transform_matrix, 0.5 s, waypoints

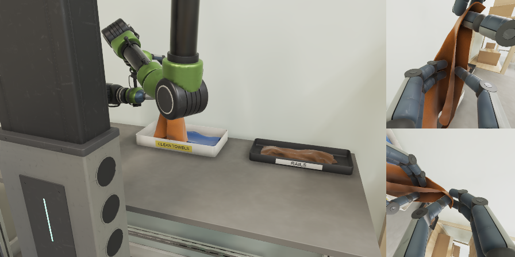R 433 13 339, 91 -30 -30, 30 -4 95, 0, tips 0 -6 146, 12 6 148, -12 4 147. L 450 19 249, 56 -83 5, -83 -56 0, 13, tips 0 16 146, 12 -14 146, -12 -15 147. Base. Camera -596 -514 566, 86 35 -37, 38 -93 0
right matrix: 0.302 0.297 0.906 0.433 0.952 -0.040 -0.304 0.013 -0.054 0.954 -0.295 0.339; gripper: 0.000; thumb: 0.000 -0.006 0.146; index: 0.012 0.006 0.148; middle: -0.012 0.004 0.147
left matrix: -0.031 -0.830 0.557 0.450 0.038 -0.558 -0.829 0.019 0.999 -0.004 0.048 0.249; gripper: 0.013; thumb: 0.000 0.016 0.146; index: 0.012 -0.014 0.146; middle: -0.012 -0.015 0.147
base: 0.000 0.000 0.000

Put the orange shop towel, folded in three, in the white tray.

right thumb: 0.000 0.012 0.137; index: 0.012 -0.010 0.140; middle: -0.012 -0.009 0.140
left matrix: 0.001 -0.807 0.590 0.451 0.006 -0.590 -0.807 0.014 1.000 0.004 0.004 0.180; gripper: 0.014; index: 0.012 -0.014 0.147; middle: -0.012 -0.014 0.147
